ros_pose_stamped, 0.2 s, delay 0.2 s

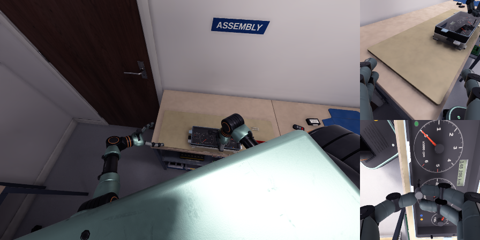R 301 -329 82, 0 0 -100, 89 -45 0, 4, tips 0 -13 129, 12 10 131, -12 6 130. L 478 -4 78, 15 -89 -42, -99 -16 0, 126, tips 0 75 145, 12 -74 147, -12 -74 147. Base. Head -20 60. Camera 116 -22 828, 47 -17 -87, -34 -94 0
right_pose: {position: {x: 0.3014, y: -0.3285, z: 0.0818}, orientation: {x: 0.853, y: 0.522, z: 0.001, w: 0.002}}
right_gripper: {position: 0.0040}
right_thumb: {thumb_x: 0.0000, thumb_y: -0.0131, thumb_z: 0.1291}
right_index: {index_x: 0.0115, index_y: 0.0098, index_z: 0.1311}
right_middle: {middle_x: -0.0115, middle_y: 0.0063, middle_z: 0.1301}
left_pose: {position: {x: 0.4785, y: -0.0042, z: 0.0780}, orientation: {x: 0.643, y: -0.547, z: 0.410, w: 0.347}}
left_gripper: {position: 0.1261}
left_thumb: {thumb_x: 0.0000, thumb_y: 0.0749, thumb_z: 0.1452}
left_index: {index_x: 0.0115, index_y: -0.0741, index_z: 0.1465}
left_middle: {middle_x: -0.0115, middle_y: -0.0741, middle_z: 0.1465}
base: {forward: 0.0000, left: 0.0000, turn_left: 0.000}
head: {pan: -0.350, tilt: 1.046}

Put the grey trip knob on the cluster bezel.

right_pose: {position: {x: 0.3003, y: -0.3289, z: 0.0775}, orientation: {x: 0.853, y: 0.522, z: 0.002, w: 0.002}}
right_gripper: {position: 0.0000}
right_thumb: {thumb_x: 0.0000, thumb_y: -0.0113, thumb_z: 0.1277}
right_index: {index_x: 0.0115, index_y: 0.0068, index_z: 0.1293}
right_middle: {middle_x: -0.0115, middle_y: 0.0061, middle_z: 0.1302}
left_pose: {position: {x: 0.4779, y: -0.0051, z: 0.0781}, orientation: {x: 0.643, y: -0.547, z: 0.409, w: 0.347}}
left_thumb: {thumb_x: 0.0000, thumb_y: 0.0752, thumb_z: 0.1451}
base: {forward: -0.0002, left: 0.0000, turn_left: 0.000}
head: {pan: -0.349, tilt: 1.046}
